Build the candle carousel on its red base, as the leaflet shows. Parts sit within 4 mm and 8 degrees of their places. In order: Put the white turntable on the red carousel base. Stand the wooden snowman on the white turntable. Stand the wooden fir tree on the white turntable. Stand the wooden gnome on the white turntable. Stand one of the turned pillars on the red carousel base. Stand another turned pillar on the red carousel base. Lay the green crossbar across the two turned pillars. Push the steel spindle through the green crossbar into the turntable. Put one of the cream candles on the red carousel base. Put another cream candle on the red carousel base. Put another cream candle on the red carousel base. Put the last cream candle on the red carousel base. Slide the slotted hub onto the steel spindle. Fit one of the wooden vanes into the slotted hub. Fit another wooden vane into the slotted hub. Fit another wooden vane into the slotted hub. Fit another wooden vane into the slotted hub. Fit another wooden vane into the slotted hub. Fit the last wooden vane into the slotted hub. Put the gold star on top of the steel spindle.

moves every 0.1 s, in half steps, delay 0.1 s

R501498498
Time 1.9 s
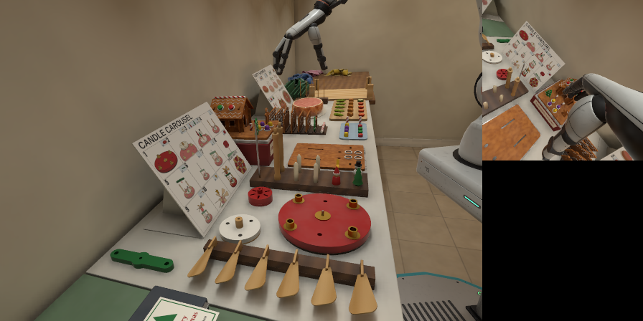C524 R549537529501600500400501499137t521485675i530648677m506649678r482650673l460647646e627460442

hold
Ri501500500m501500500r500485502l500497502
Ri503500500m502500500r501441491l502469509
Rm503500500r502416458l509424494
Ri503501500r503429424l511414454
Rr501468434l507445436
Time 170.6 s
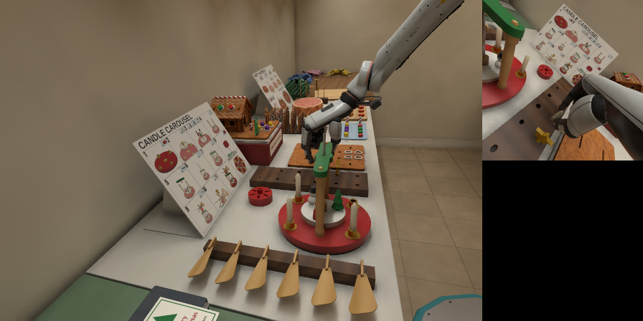C524 R550603470492600501401492510006t522547677i522586679m509562606r486557593l470556585e637468416

Rt500506500i501494500
Rt500502499i500497499
Rt500505498i500494498m500500498r500500498l500500498
R501498498t501508497i501492497m500499495r500500496l501500496
R501488498r500500496
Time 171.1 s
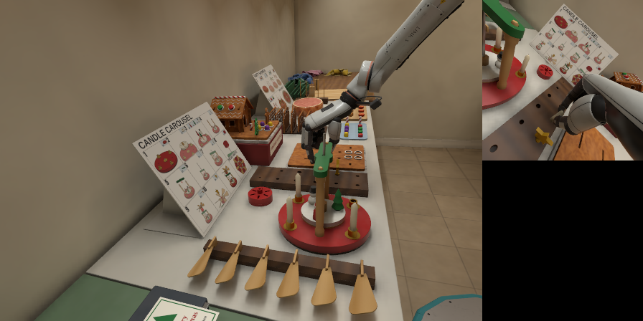C524 R550603470492600501401492510000t521550677i522582678m509562605r486557592l470556584e637468416

R501478498t501509498i501492498m500500495r500500496l501501496
R501472498m500500495r500500496l501501496
R501466498r500500496
R502456496m500500496r499501496l500501497
R503446495500504500500m500500496r499501496l500501497
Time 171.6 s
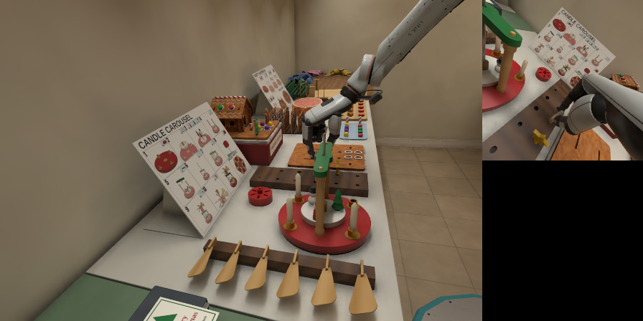C524 R550596470492600501401492510000t521551677i522581679m509561597r487557586l470557577e641465412

R503442486500510500500
R504438478498516499500m500500496r500501497l500501497
R507442468498524499500
R508448462501530498500m500501497r500502498l500501498
R507460459501530498500
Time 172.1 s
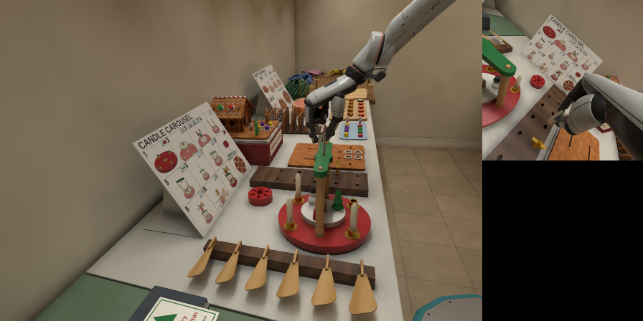C524 R551580464492600502403492525000t521551677i522581679m509562592r486558581l469559573e650457399

R506470465501526498500m500502498r499502498
R506478470499522497500
R506482474499518497500
R504488478500514500500
R504490479500514500500
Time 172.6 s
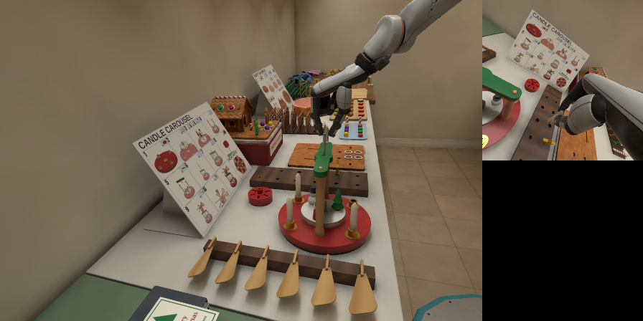C524 R553573456493600504411492546000t521551677i522581679m509564590r485560580l469559572e657454389

R505492480499514497500
R505490480501514498500
R505490480500514500500
R505492480500514500500
R504492478500514500500
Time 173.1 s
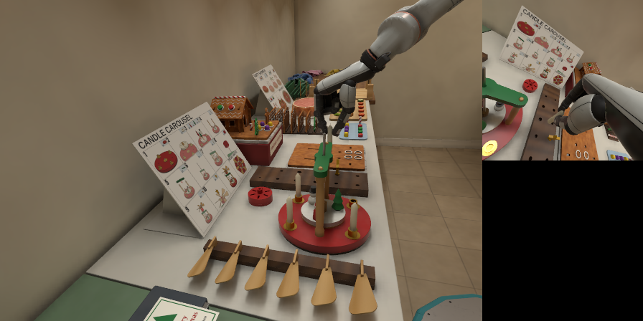C524 R554571451494600505417492556000t521551677i522581679m509564590r485560580l469559572e661454386

R504492478501514498500
R504492479501514498500
R504492475498516499500
R506494465498522499500
R508496457500528500500
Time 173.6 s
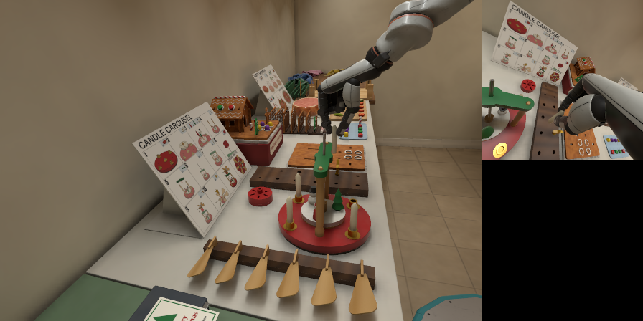C524 R555569444494600505427493568000t521551677i522581679m509564590r485560580l469559572e666453382

R507500450500532500500
R508504444501534498500
R509510442501536498500
R511518443500536500500
R510528445498536499500
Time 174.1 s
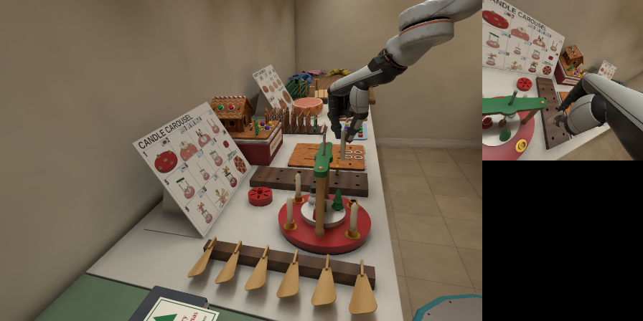C524 R557569431495600508449491586000t521551677i522581679m509564590r485560580l469559572e667453380

R508538448497534496500
R506546456497528496500
R506552465496524498500
R505552476498518499500
R505550485499510497500
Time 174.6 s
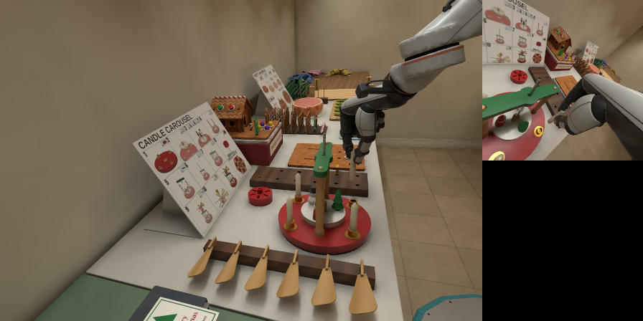C524 R559581418497600508479491597000t521551677i522581679m509564590r485560580l469559572e652455379

R504540491497506496500
R502528496498502499500
R503518499
R502512501
R502506501
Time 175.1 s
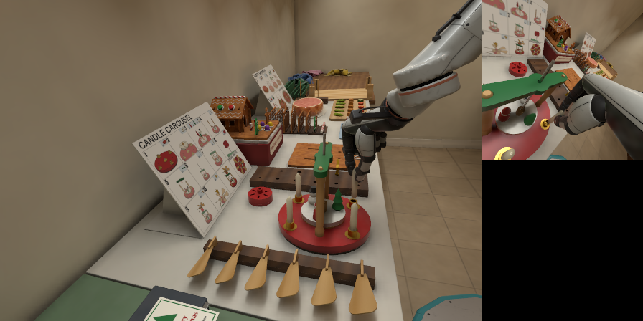C524 R560590416499600508482492598000t521551677i522581679m509564590r485560580l469559572e646456379

hold
hold
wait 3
R501500503
hold
hold
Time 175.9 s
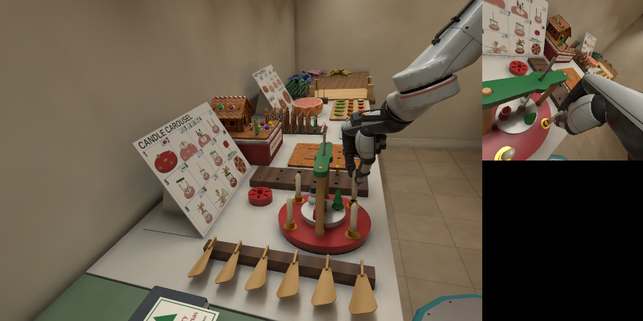C524 R560591416499600508482492598000t521551677i522581679m509564590r485560580l469559572e645456379

hold
R500500500
R498502499
R500504500
R500504500
R502504501
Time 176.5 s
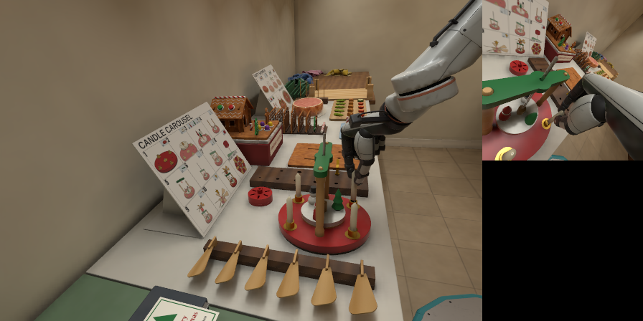C524 R559591416499600508482492598000t521551677i522581679m509564590r485560580l469559572e644457379

R502506501
R502508501
R502506501
R502504501
hold
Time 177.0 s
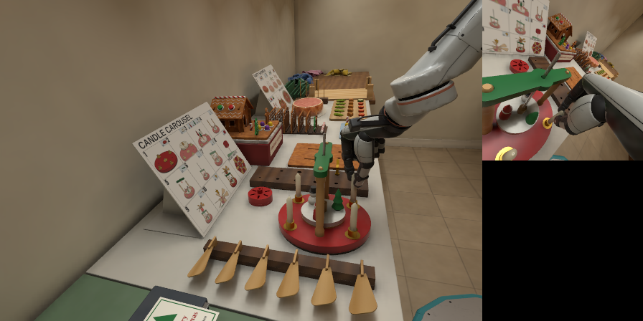C524 R559593416499600508482492598000t521551677i522581679m509564590r485560580l469559572e643457379

hold
hold
R502502501
R502506501499500502500
R502510501
R502512501
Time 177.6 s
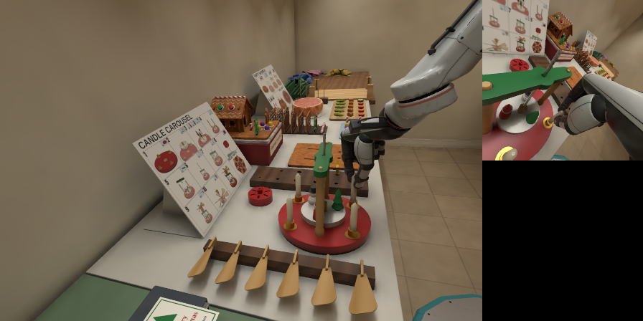C524 R560595416498600508482492598000t521551677i522581679m509564590r485560580l469559572e642457379

R500510500
R500506500t501506498i501494498
Rt500502499i500498499
Rt500499500i500501500
Rt500499500i500502500
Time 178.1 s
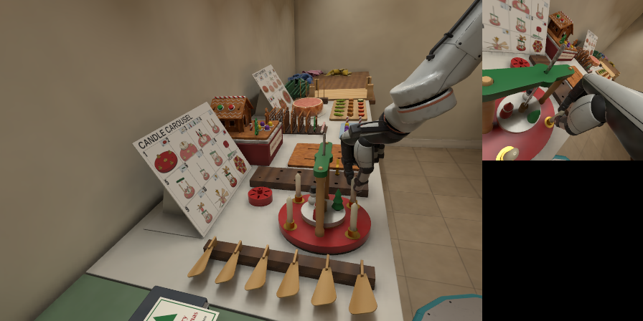C524 R559596416498600508482492598002t521550677i522582678m509564590r485560580l469559572e641458379

Rt500498500i500502500
Rt500498500i499502500
Rt500495500i499505500m500499502r500499502l500499502
Rm500501505r501496504l500500504
Rt501498500m500500507r500498508l500498504
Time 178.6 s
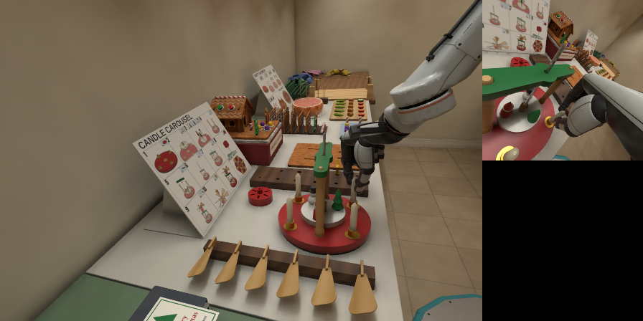C524 R559597416498600508482492598009t521545677i522587678m510564592r486559582l468559574e641458379

Rm499499505r500499506l501497508
R502498501m499496507r500500504l501498506
R502486501m499499507r500500503l500501504
R503470499t500503500i501496500m500500508r500500506l501500504
R503448499t500505499i501494499m500501504r500500504l501499502
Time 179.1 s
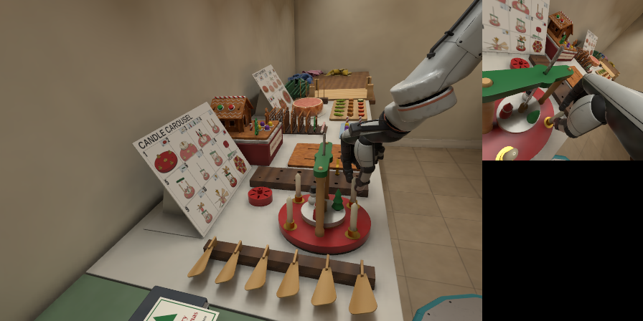C524 R560594416498600508482492598008t522546677i522588679m509562603r486557590l469557582e643457379

R500434500t500503500i500497500m500500503r500500504l501498502
R499424506m500500501
R496426512r500500501
R484426519
R470432525
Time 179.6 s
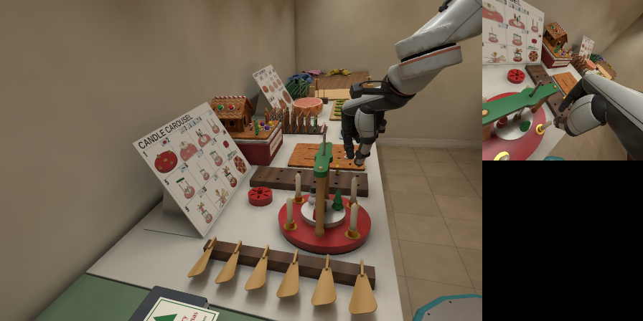C524 R558574418498600508482492598004t522548677i522585679m509562606r486557594l470555585e656454380

R454444529
R443458530500498500500
R427476530500496500500
R414490533500496500500
R405508538502496501500
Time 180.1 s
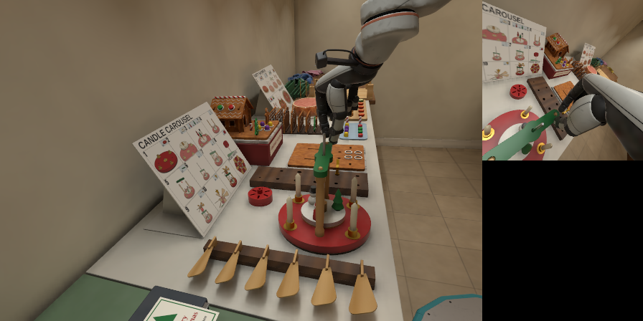C524 R540564426499600507480493598004t522548677i522585679m509562606r486557594l470555585e645457382

R403522539502496501500
R409538539501496503500
R411550543501496503500
R420560543503496504500
R428566542503496504500
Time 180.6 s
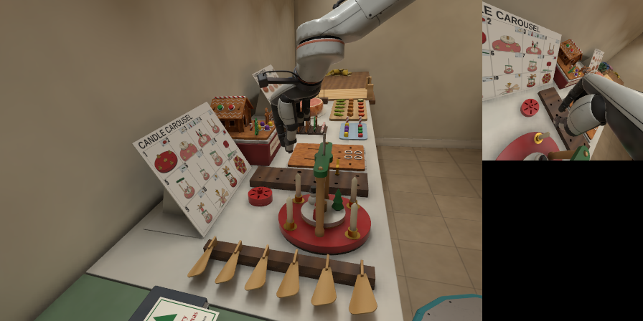C524 R515576437500600507477493597004t522549677i522585679m509562606r486557594l470555585e620469387

R437572536503496504500
R446578531502496505500
R461574525
R473560518
R484546510
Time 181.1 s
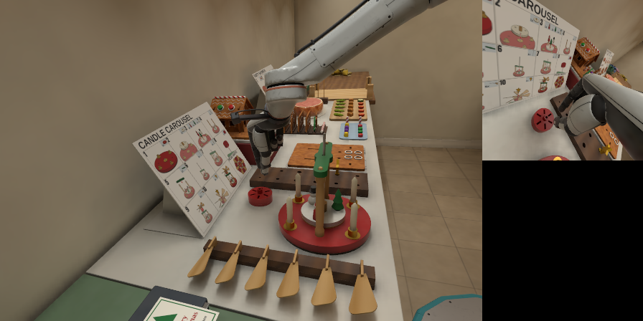C524 R501596445499600507475493596004t522549677i522585679m509562606r486557594l470555585e604484392

R491530504
R496516503
R499508502
hold
R503500499500500500500
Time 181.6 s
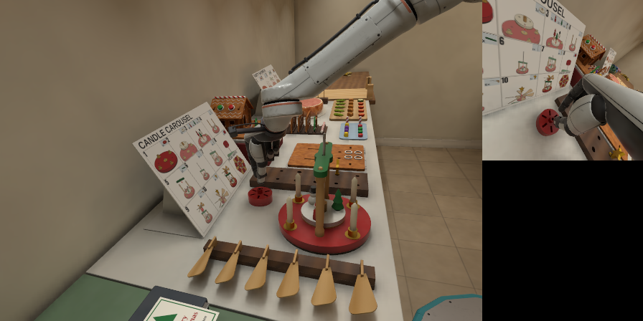C524 R499601446498600508475492596004t522549677i522585679m509562606r486557594l470555585e602487393

hold
hold
R501508498t500498500i500501500
R501516498t500494499i499506499
R503528499t500494500
R503534499
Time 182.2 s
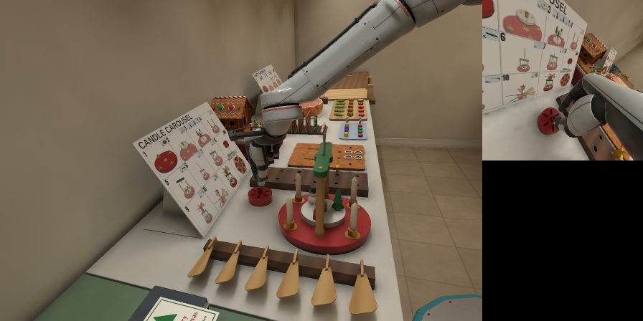C524 R499604445498600508474492596010t521544676i522589678m509562606r486557594l470555585e601488393

R502534501
R502526501
R503520499
R503512499
R503510499
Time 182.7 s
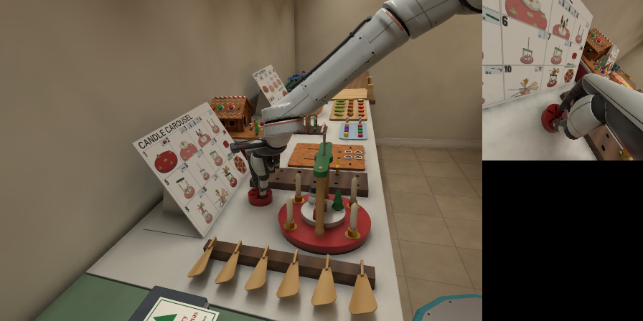C524 R499610445498600507474492596012t521543677i522590678m509562606r486557594l470555585e599491393

Rt500506500i500497501
hold
R504510502t501506500i501495500
R505510503503500499500t501506500i501493500
Rt501506500i500498500
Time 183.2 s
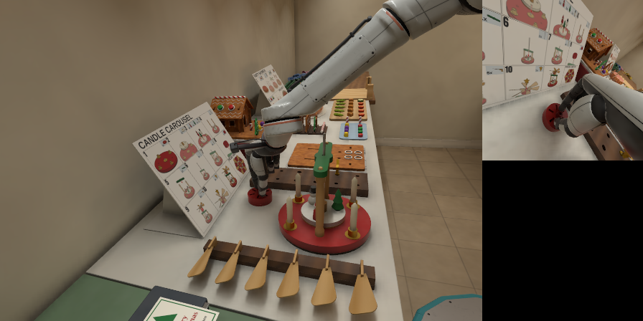C524 R499610445498600507474493596007t520546677i522587679m509562606r486557594l470555585e599491393

Rt501507499
Rt501508499i500499499
Rt500508499
hold
Rt500506499
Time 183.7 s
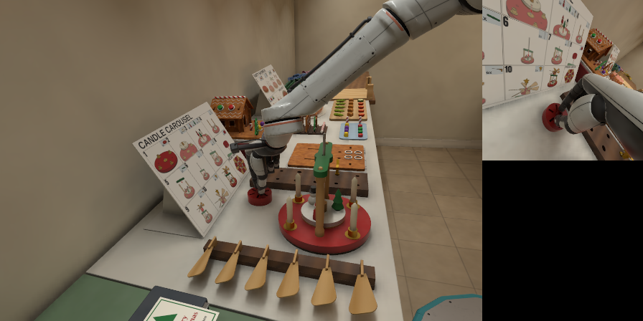C524 R499610445498600508474492596000t521554677i522587679m509562606r486557594l470555585e599491393

Rt500503499i500495499
Rt501507497i502490497m500500497r500500498l501501498
Rt501511496i502485496m500499495r500500496l501501496
Rt501513496i502485496r500500496
Ri502486496m500500495r500500496l501501496
Rm500500495r500500496l501501496
Rr500500496
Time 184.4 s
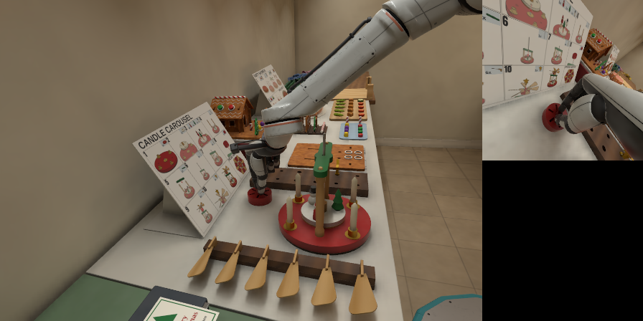C524 R499611446498600508474492596000t522555676i522586679m509562599r486557588l470557579e598491393

Rm500500496r500501496l500501497
Rm500500496r500501496l500501497
R504504500
R504494500m500500496r499501496l500501497
R505478498
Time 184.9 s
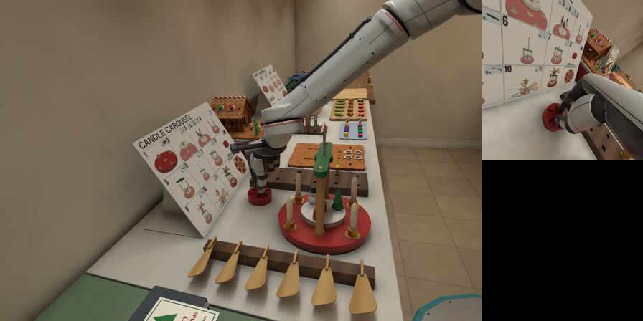C524 R499610446498600508474492596000t521554677i522585679m509562593r486558582l470558574e599491393

R506458496m500501496r499502498l500501498
R508440493
R513430488
R518420482500502500500m500501499r500502499
R523410476
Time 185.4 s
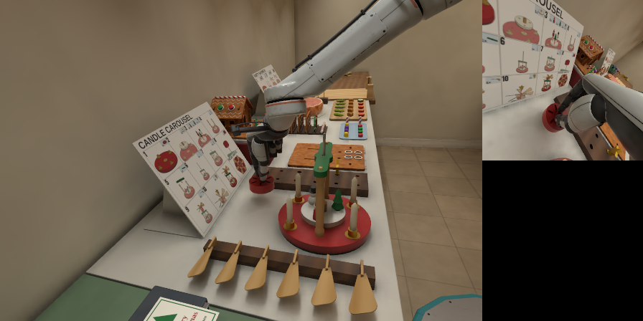C524 R502595443497600508475491596000t520554677i522585679m509563589r486560580l469559573e606482391

R531406469498504499500
R538406465
R538410463499504497500
R540412460499504497500
R545414455499504497500
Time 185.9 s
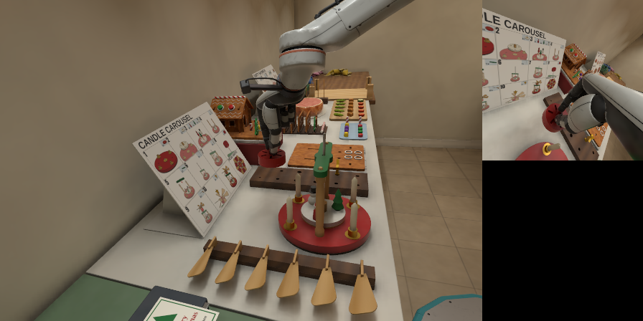C524 R511570434497600508478491597000t520554677i522585678m509564589r486561580l469559572e620468385

R547416454498504499500
R551420452498504499500t503513496
R555426449499504497500
R555434447
R553444448499502497500
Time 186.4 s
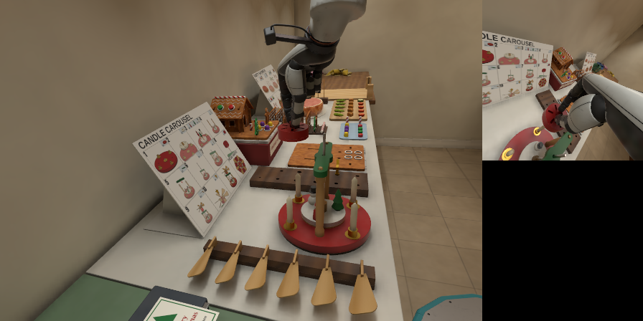C524 R525549421497600509481491598000t521554677i522585678m509564589r486561580l469559572e638459380

R547458454
R543470459497502496500
R537482467
R529494474
R521504481
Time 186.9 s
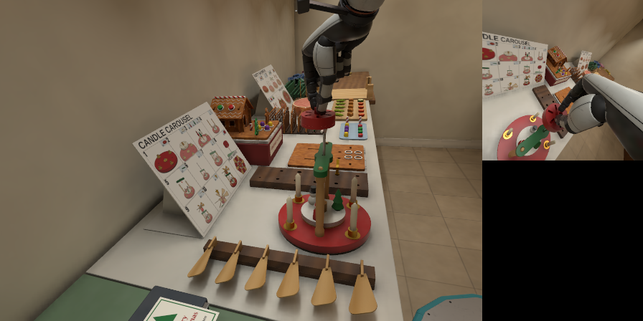C524 R536542410497600508482491598000t521554677i522585678m509564589r486561580l469559572e649455378

R512512490
R506512496
R503510499
R503506499
R503504499
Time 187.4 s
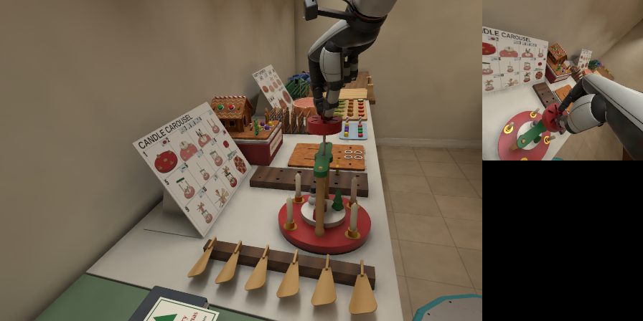C524 R537545409498600508482492598000t521554677i522585678m509564589r486561580l469559572e649455378

hold
hold
hold
R502498501499504502500
R503500499501508503500
R501502498501512503500
